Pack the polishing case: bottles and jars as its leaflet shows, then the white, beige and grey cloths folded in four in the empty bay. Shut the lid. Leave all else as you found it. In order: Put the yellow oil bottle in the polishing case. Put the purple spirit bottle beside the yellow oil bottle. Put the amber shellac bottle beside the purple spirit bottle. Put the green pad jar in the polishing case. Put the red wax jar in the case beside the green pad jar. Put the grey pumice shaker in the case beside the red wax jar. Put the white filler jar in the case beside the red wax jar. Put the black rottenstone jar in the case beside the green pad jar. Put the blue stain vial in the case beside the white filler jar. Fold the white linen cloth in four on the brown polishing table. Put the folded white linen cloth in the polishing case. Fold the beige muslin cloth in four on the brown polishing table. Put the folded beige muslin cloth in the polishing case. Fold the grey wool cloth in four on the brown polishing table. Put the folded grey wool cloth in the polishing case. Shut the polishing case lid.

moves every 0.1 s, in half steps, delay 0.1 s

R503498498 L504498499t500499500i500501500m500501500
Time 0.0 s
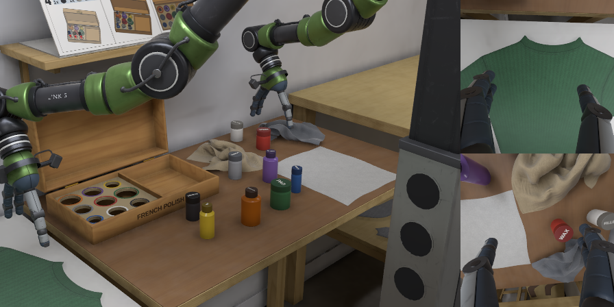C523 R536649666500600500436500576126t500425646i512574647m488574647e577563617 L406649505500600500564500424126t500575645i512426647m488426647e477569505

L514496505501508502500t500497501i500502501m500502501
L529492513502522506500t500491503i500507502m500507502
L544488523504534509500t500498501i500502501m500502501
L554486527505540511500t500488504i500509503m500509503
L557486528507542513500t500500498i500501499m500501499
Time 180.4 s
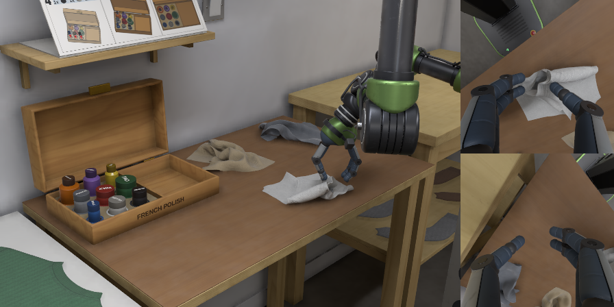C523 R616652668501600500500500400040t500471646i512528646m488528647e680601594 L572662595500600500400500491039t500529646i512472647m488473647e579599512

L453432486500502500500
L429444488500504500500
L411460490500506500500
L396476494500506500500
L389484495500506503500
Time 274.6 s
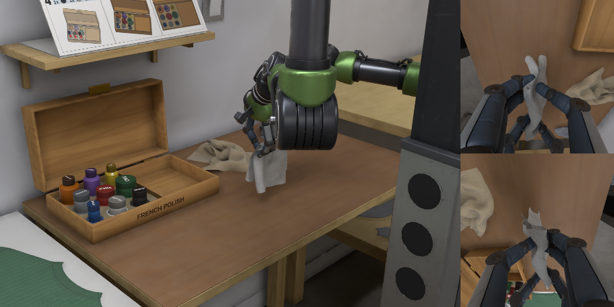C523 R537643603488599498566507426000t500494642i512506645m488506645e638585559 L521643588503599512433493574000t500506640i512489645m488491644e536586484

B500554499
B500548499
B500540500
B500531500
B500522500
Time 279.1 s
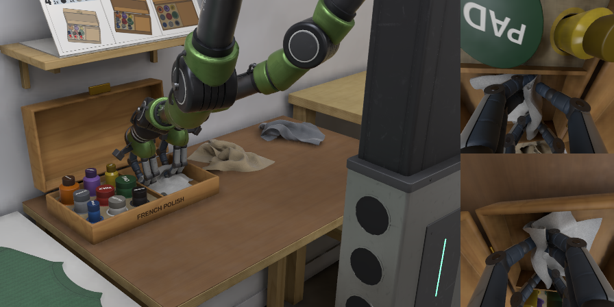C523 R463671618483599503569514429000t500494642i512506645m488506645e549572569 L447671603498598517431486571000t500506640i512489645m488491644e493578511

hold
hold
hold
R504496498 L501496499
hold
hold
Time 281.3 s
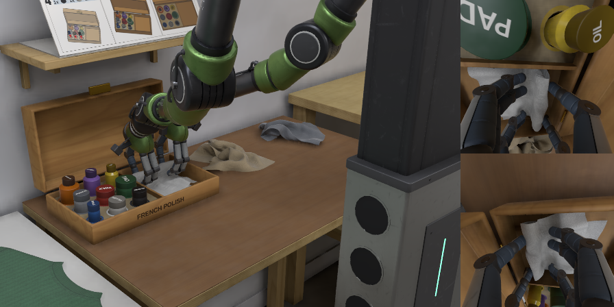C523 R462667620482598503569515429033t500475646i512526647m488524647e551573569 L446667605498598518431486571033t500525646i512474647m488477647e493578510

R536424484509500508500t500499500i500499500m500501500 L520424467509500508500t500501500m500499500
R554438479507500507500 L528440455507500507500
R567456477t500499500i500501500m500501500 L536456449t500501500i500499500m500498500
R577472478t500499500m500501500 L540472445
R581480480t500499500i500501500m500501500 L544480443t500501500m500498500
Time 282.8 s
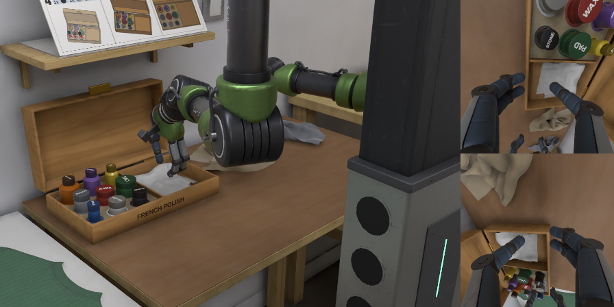C523 R503647609478597508568521430040t500471646i512528647m488528647e597587543 L467647575493597522432479570039t500529646i512472647m488473647e511587469

hold
hold
hold
hold
hold
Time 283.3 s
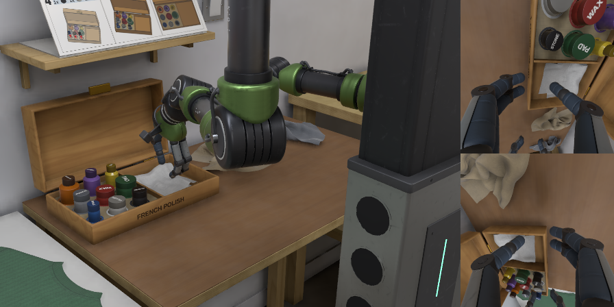C523 R505647609478597508568521430040t500471646i512528647m488528647e599587541 L468647574494597522432479570039t500529646i512472647m488472647e511587468

hold
hold
R499500499
hold
hold
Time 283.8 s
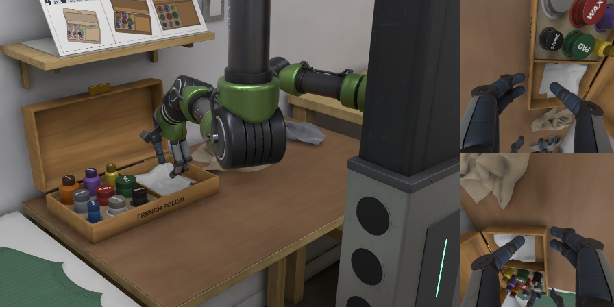C523 R505647609478597508568521430040t500471646i512528647m488528647e599587541 L468647574494597522432479570039t500529646i512472647m488472647e511587468

hold
hold
R481506497499500499500 L493504510499500499500
R459512495496500496500 L485512522497500497500
R433520493494500495500 L476518538494500495500
R416524494493500493500t500501500i500499500m500499500 L468524547493500493500i500501500
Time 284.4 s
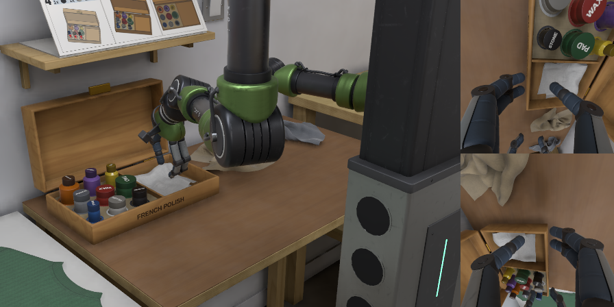C523 R501649608479598506568519430040t500471646i512528647m488528647e596587543 L467648576495598521432481571039t500529646i512472647m488472647e511587470

R405528491491500492500 L464528554491500492500
R402530489490502491500 L463534555491500492500
R409542490490502491500 L468544552490500491500
R422554491490500491500 L471554547490500491500
R444568492491500492500 L480564536491500492500
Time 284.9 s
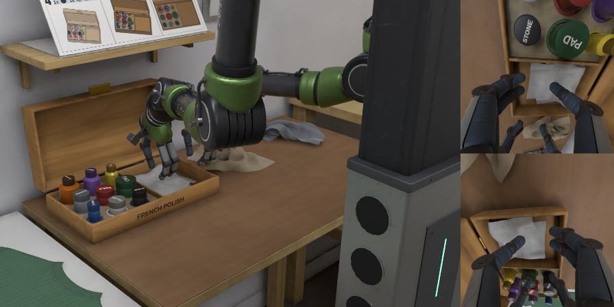C523 R482656607486599500569510428038t500472646i512527647m488527647e579586553 L460656587501599514431490572039t500529646i512473647m488472647e505586486

R464572494491500492500 L490568526493500493500
R481568497493500493500 L496566516493500493500
R490558499494500495500 L499556510494500495500
R496546499496500496500 L500544506496500496500
R499534499497500497500t500501500m500499500 L502532504497500497500t500499500i500501500m500501500
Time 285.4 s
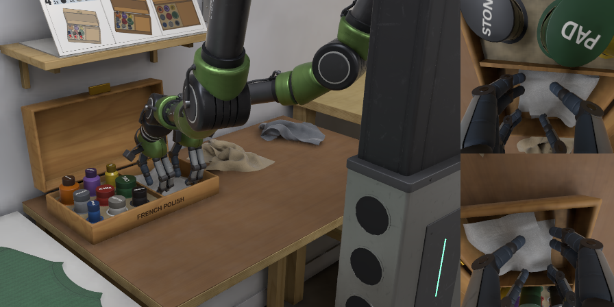C523 R475670606491599494569502428038t500472646i512527647m488527647e564581560 L458670592506599509431498572039t500529646i512473647m488472647e499583499

R500520497t500505499i500496499m500496499 L501518501t500495499i500505499m500504499
R503508497t500504500i500496500m500496500 L504508498t500496500m500504500
R505502494t500507498i500495499m500495499 L504502496t500491497i500507498m500507498
R507502493t500517494i500487496m500487496 L505500494t500481493i500515495m500515495
R507502493t500527488i500479492m500479492 L505498494t500472487i500522492m500522492
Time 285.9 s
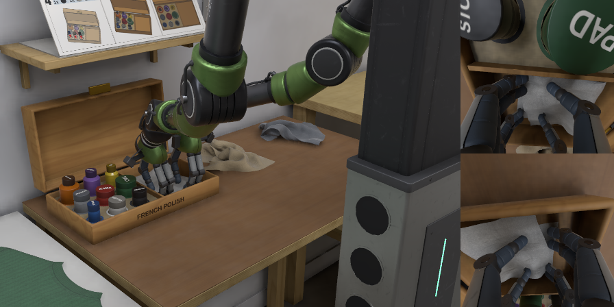C523 R475674606492599493569501428028t500477645i512522646m488522646e560579562 L458673592507599507431500572025t500521644i512479645m488478646e497582503

R505500494t500525488i500479492m500479492 L505498494t500477489i500520493m500520493
R505498494t500516493i500485495m500485495 L505498494t500486494i500513496m500513496
Rt500505500i500494499m500493499 L505498494t500493499i500510498m500506499
R504498496t500485509i500510506m500510506 L505498494t500494500i500509498m500504500
R504496496t500491507i500505504m500505504 L505498494t500492498i500511497m500506499
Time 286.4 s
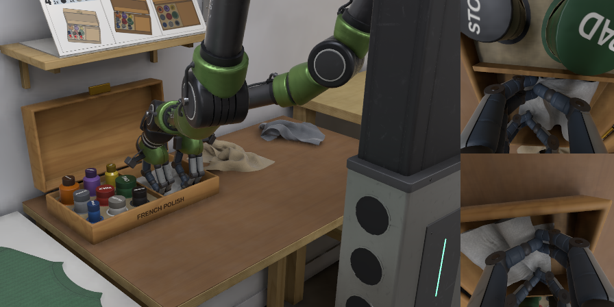C523 R475674605492599493569500428000t500499637i512505641m488505642e561580561 L459673591507599507431500572000t500503638i512492643m488496641e498583501

R507498495t500489506i500507504m500506504 L505498494
Rt500502500i500498500m500498500 Lt500491496i500513495m500508497
R507500495t500498501i500502501m500501501 L507498495m500508497
R505500494t500509496i500493498m500492497 Lt500487494i500516493m500511496
R505498494t500519490i500485494m500485493 L505500494t500485491i500518491m500512494
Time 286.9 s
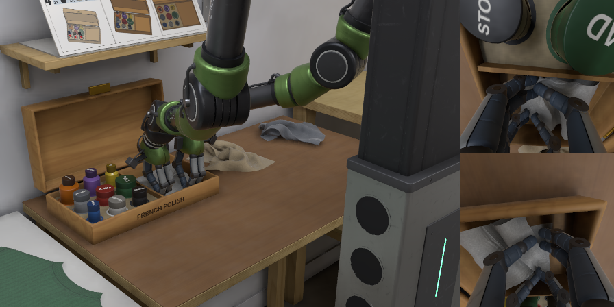C523 R476674604492599493569500428003t500490643i512510645m488510646e562580561 L460673590507599507431500572000t500503640i512493645m488497643e498583500

R505498494t500523486i500481491m500480490 L505500494t500484490i500519490m500513493
Rt500518489i500485492 Lt500483490i500520490m500513493
Rt500515492i500486493
hold
Rt500491507i500503504m500503504
Rt500492507
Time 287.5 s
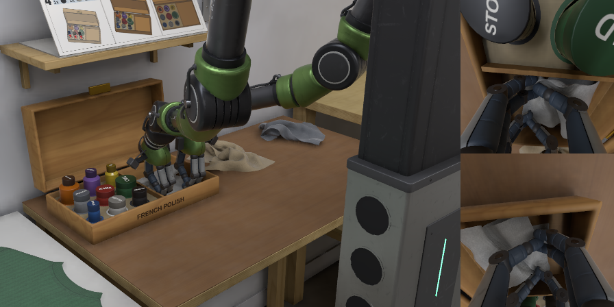C523 R477674603492599493569500428000t500501639i512503643m488502642e563581560 L460673590507599507431499572000t500502640i512493645m488498642e499583499

Rt500494506i500500503m500501503
Rt500499503i500497501m500497501 L501498499
Rt500503501i500496500m500495500
Rt500505498i500495498m500495498
Rt500517490i500486493m500486492
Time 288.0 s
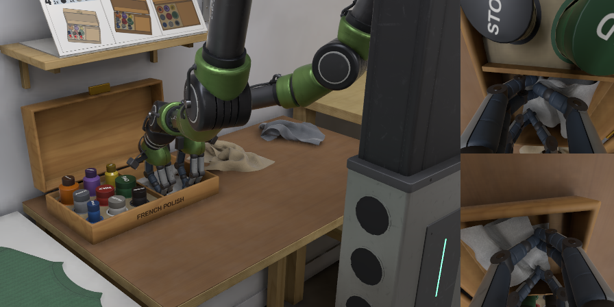C523 R477674603492599493569500428000t500496646i512503647m488504648e563581560 L460673590507599507431499572000t500502640i512493645m488498642e499583499

Rt500527482i500478487m500478487
Rt500527481i500476486m500477486
Rt500525483m500478487
Ri500479488m500479488
Rt500522485
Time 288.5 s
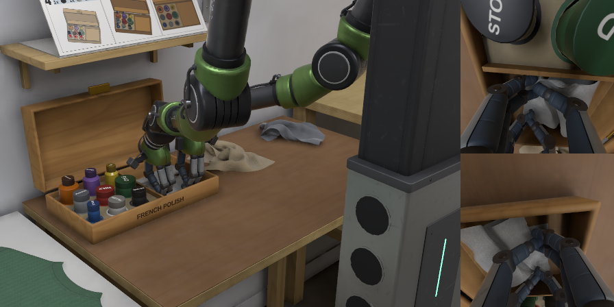C523 R477674603492599493569500428000t500502642i512499645m488499645e563581560 L460673590507599507431499572000t500502640i512493645m488498642e499583499

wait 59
R500492500t500519487i500484490m500484490
R500488500499500499500t500510494i500492495m500492495
R499486501t500489502i500510501m500510501
R497488503t500490503i500508502m500508502
R496490504499500499500t500483503i500515502m500515502
R496494504t500489504i500509502m500508502
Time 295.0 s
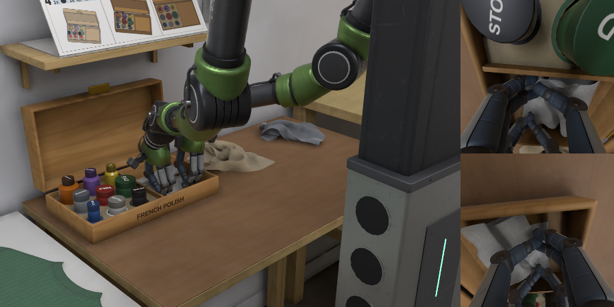C523 R476672604493599492569499428000t500499642i512502645m488502645e563581560 L460673590507599507431499572000t500502640i512493645m488498642e499583499

R496498504t500483503i500515501m500515501
R495500506499500499500t500495501i500505500m500505500
R495498506t500489500i500511500m500511500
R495498506499500499500t500488500i500511500m500512500
R495498506t500490500i500510500m500510500
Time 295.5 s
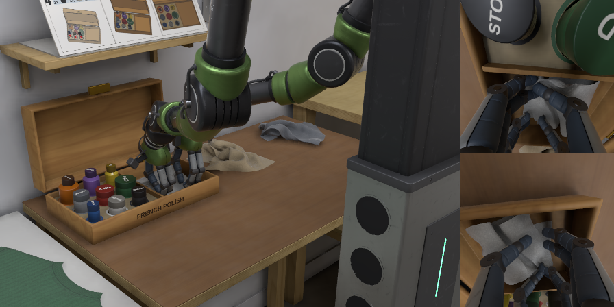C523 R475672605494599491569498428018t500482645i512517646m488517646e561580562 L460673590507599507431499572000t500502640i512493645m488498642e499583499

R496500504499500499500
R497504503
R499508501
R500512500
R501512499
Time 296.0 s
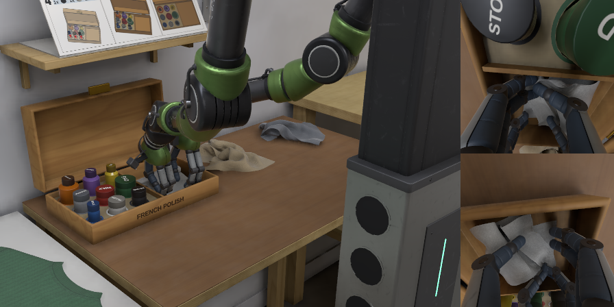C523 R474673606495599490569497428038t500472645i512527646m488527646e558578563 L460673590507599507431499572000t500502640i512493645m488498642e499583499

hold
R504506498t500501500i500498500m500498500
R506506497t500506499i500495499m500495499
R507506495t500514496i500489497m500489497
Rt500524491i500482494m500482494
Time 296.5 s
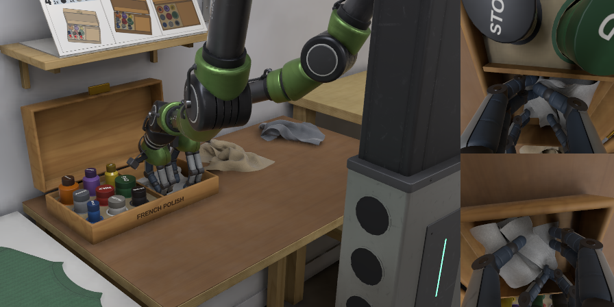C523 R474674607494599491569498428034t500474645i512525646m488525646e558578564 L460673590507599508431499572000t500502640i512493645m488498642e499583499

R507504493t500526488i500479493m500479493
R507500493t500519492i500484495m500484495
Rt500508498i500491498m500491498
R505496494t500501503i500496500m500497501
R505498494t500498504i500497501m500499502
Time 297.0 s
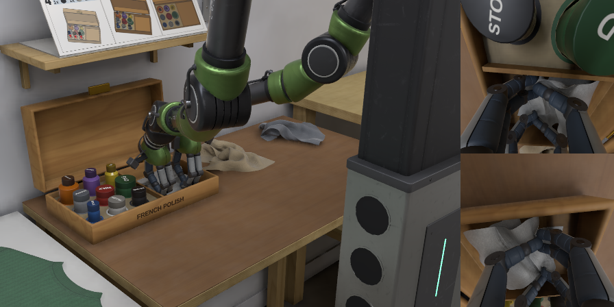C523 R475675606495599490569497428000t500499636i512507642m488506641e558578563 L460673590507599507431499572000t500502640i512493645m488498642e499583499

R505498494t500498503i500499501m500500501
Ri500499501m500499501
R504498496t500498502
R505498494t500500501i500498500m500498500
Rt500505498i500494498m500494498
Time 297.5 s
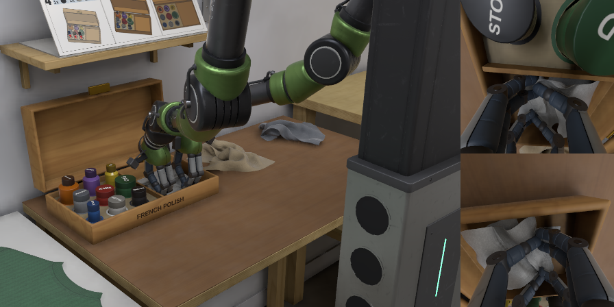C523 R475674605495599490569497428000t500497640i512506644m488506644e559579562 L460673590507599507431500572000t500502640i512493645m488498642e499583499

R507498495t500508497i500492497m500492497
R507500495t500516491i500485493m500485493
Rt500517490i500484492m500484492
R504498496t500517490i500484492
R503498497m500485492
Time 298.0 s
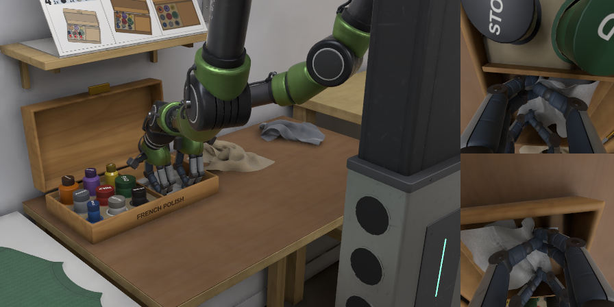C523 R476674604495599490569497428000t500500640i512504643m488503643e561579562 L460673590507599507431499572000t500502640i512493645m488498642e499583499

hold
Ri500484492
Rm500485492
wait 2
R500492500
R500488500501498501500t500512493i500488494m500489494
R499484501t500497501i500501499m500501500
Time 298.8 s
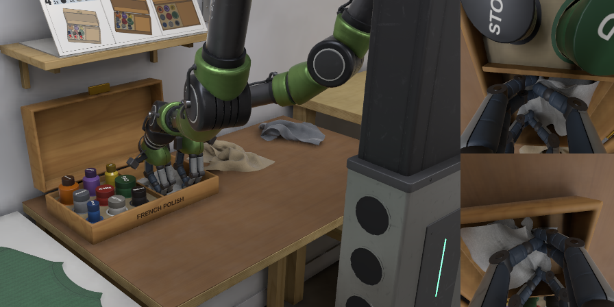C523 R476674604495599490569497428000t500500640i512503644m488503643e561580561 L460673590507599507431499572000t500502640i512493645m488498642e499583499

R497484503t500488505i500508502m500509503
R496486504t500479506i500516503m500516503
R496490504t500488504i500508502m500509502
R496494504t500486501i500512501m500512501
R496496504t500496500i500504500m500504500
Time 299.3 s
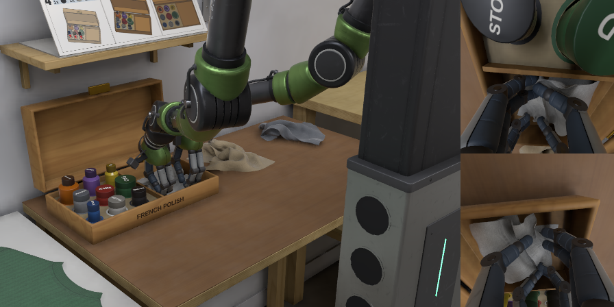C523 R476671605494599491570498429014t500484645i512515646m488515646e562580561 L460673590507599507431499572000t500502640i512493645m488498642e499583499

R496496504t500489500i500511500m500511500
R496494504t500496500i500504500m500504500
R496494504t500490500i500510500m500510500
R496494504
R496494504
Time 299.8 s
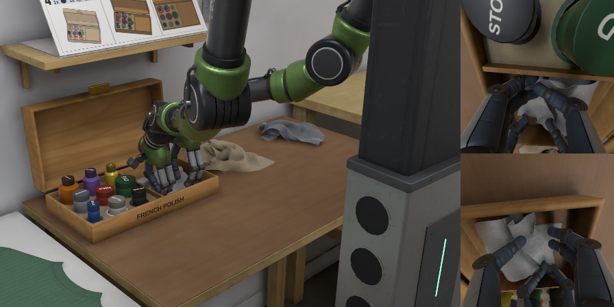C523 R474671606494599491570498429038t500472645i512526646m488527647e560579562 L460673590507599507431499572000t500502640i512493645m488498642e499583499

R496494504t500498500
hold
hold
hold
R501508499504502504500
R501516499507502507500
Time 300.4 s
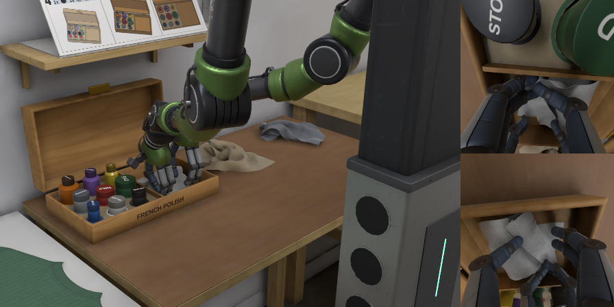C523 R474670607494599491570497429045t500468645i512530646m488530647e559579563 L460673590507599507431499572000t500502640i512493645m488498642e499583499

R503520497507502507500
R501518499
R501514499
hold
R500504500t500508498i500494499m500494499
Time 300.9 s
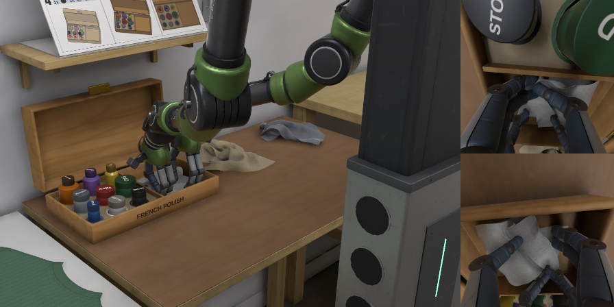C523 R473674607491599495569502428045t500468645i512531646m488530647e559579562 L460673590507599507431499572000t500502640i512493645m488498642e499583499

Rt500516496i500488498m500488497
R499504501t500525491i500480495m500480494
R497502503t500526489i500475493m500478493
R496500504t500519492i500480494m500483495
R499498504t500507499i500490498m500491499
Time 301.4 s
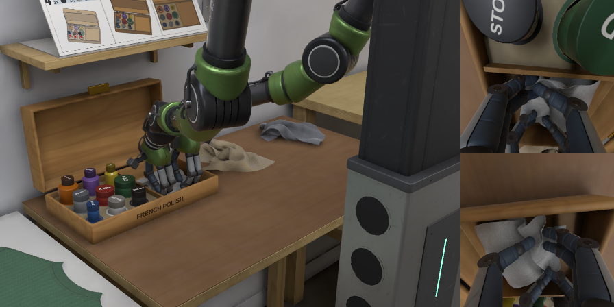C523 R473674607491599495569502428003t500492637i512513642m488512641e558578563 L460673590507599507431500572000t500502640i512493645m488498642e499583500

R500498503t500499504i500497502m500497502
R499498501t500495505i500501502m500500502
R497498503t500492506i500504503m500504503
R497498503t500492505i500505503
R496498504t500494503m500505502
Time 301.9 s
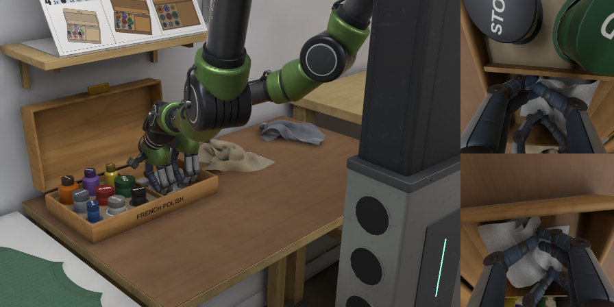C523 R472674608491599495569502428000t500492641i512509643m488509644e557578564 L460673590507599507431499572000t500502640i512493645m488498642e499583499

R497500503t500496503m500502502
R497500503t500500501i500501501m500499500
R497502503t500507497i500495498m500493497
R497502503t500516492i500486495m500485494
R497502503t500522488i500481492m500481492
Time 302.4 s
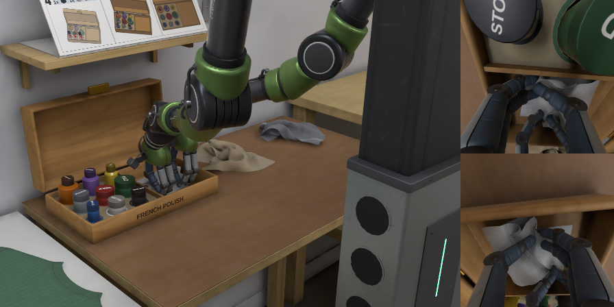C523 R471674609491599495569503428004t500490644i512512645m488511645e556577565 L460673590507599507431499572000t500502640i512493645m488498642e499583500

R497500503t500520488i500483492m500483492
Ri500484492m500482491
R500498503i500484493
Rt500515491
Rm500486493
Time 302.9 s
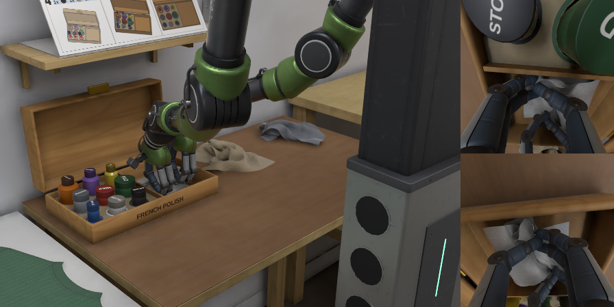C523 R471674610491599495569502428000t500500639i512506643m488503643e555576565 L460673590507599508431499572000t500502640i512493645m488498642e499583499

Ri500486493m500486493
R501498499
hold
Rt500514492
Rm500486493
R503488497501500501500 L501490499
R507470495503500503500i500486493m500485493 L499472499503500503500
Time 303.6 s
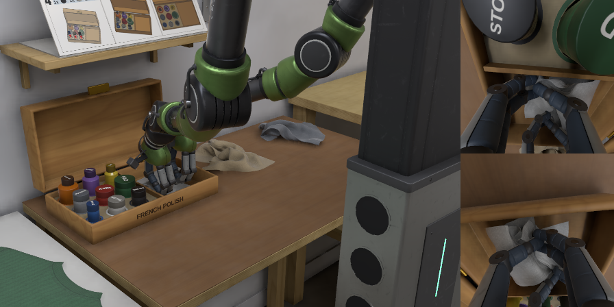C523 R470674610491599495569503428000t500502639i512503643m488502643e555576565 L460673590507599508431499572000t500502640i512493645m488498642e499583499

R510448493506500505500t500514491m500485492 L497452500507500507500
R515428489509500508500m500485492 L496432499510500509500
R518416487512498511500t500515491i500485492m500485492 L499420499513500512500
R521410484515498514500t500493506i500502503m500501503 L501414496516498515500
R522408482516500515500 L504412493518498516500
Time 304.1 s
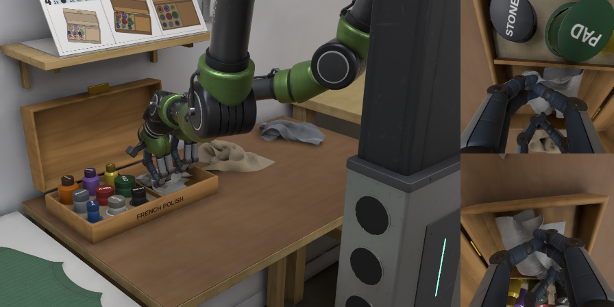C523 R472664609487599499569509428000t500502639i512502643m488502643e565581560 L459663590502599512431493572000t500502640i512493645m488498642e501585493

R523408481519500518500t500495505i500500502m500499502 L507410490519500518500
R526410478519500518500t500499503i500496501m500496501 L512410487519500520500
R527418476519500518500t500496502i500499500m500500499 L518416484519500520500
R519444482513500512500t500497501m500501499 L515444487
Rt500497501i500500499
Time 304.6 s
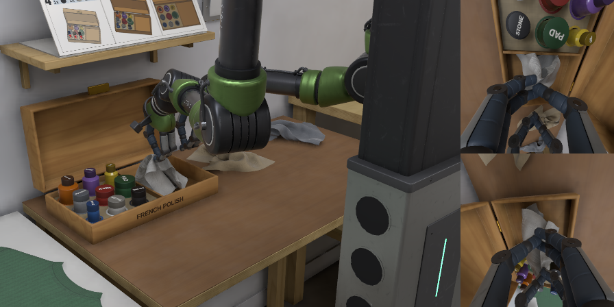C523 R477645605475596512567526431000t500498644i512504648m488503647e581586551 L461645588489596526433474569000t500502640i512493645m488498642e507587481

R503492497t500498501i500499499 L501492499
Rt500498501m500499500
hold
L501498499
Rm500500499
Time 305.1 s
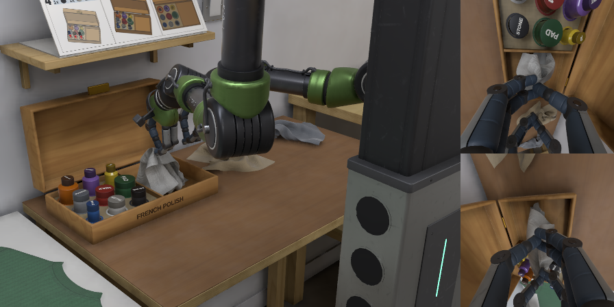C523 R478642604472595515566530432000t500498644i512504647m488504647e584587549 L461642588487595528433470569000t500502640i512493645m488498642e508587478

Ri500499499
hold
hold
Rt500498500 L500500500
hold
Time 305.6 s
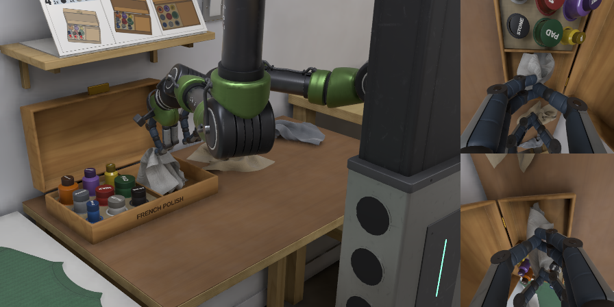C523 R478642604472595515566530432000t500498644i512504647m488504646e584587549 L461641588487595528433470569000t500502640i512493645m488498642e508587478

hold
hold
hold
hold
hold
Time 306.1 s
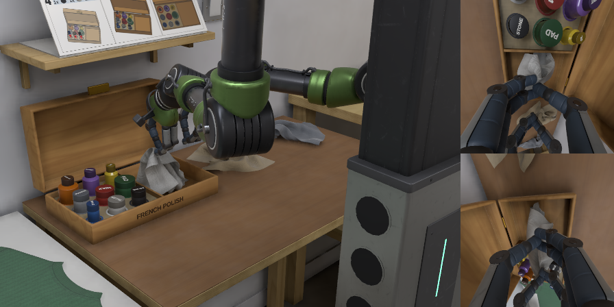C523 R478642604472595515566530432000t500498643i512504646m488504646e584587549 L461641588487595528433470569000t500502640i512493645m488498642e508587478

hold
hold
Rt500497501
hold
R510496501499502501500t500497501i500500499m500501500 L506490500
R529494507497504503500t500494501i500503500m500504500 L511474502500498503500
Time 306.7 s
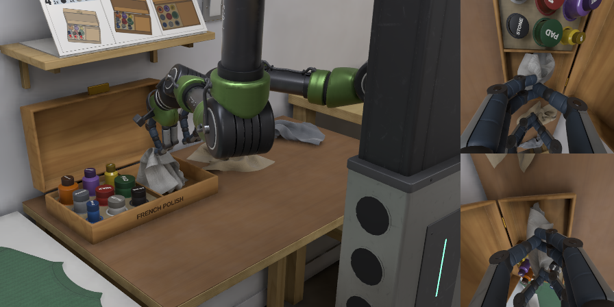C523 R478642604472595515566530432000t500497643i512504646m488504646e584587549 L461642588487595528433470569000t500502640i512493645m488498642e508587478

R554490515496508504500t500487502i500509501m500510501 L519454506502498507500
R576486521495512506500t500486502i500511501m500512501 L526436507502496510500
R590484523492516506500t500489502i500510501m500510501 L532426510502496510500
R599482526492518506500i500507500m500507500 L537420510502494510500
R603484524490518507500t500494500i500506500m500506500 L541418508502494510500
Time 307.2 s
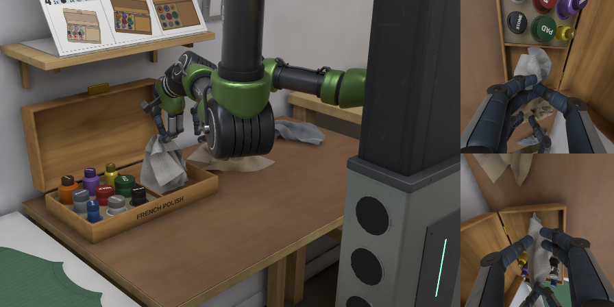C523 R488640607470595513561530427014t500484645i512514647m488515647e592587546 L465632589482594529434467567000t500502640i512493645m488498642e508587478

R604484523489518506500t500496500 L545418501503494508500
R603488518487516505500t500496500i500505500m500504500 L551422492504494504500
R604490514485516502500i500503500 L559428483506496500500
R605492510483516501500t500497500i500504500m500504500 L563432476506496497500
R607492508483516501500 L565436473507496495500
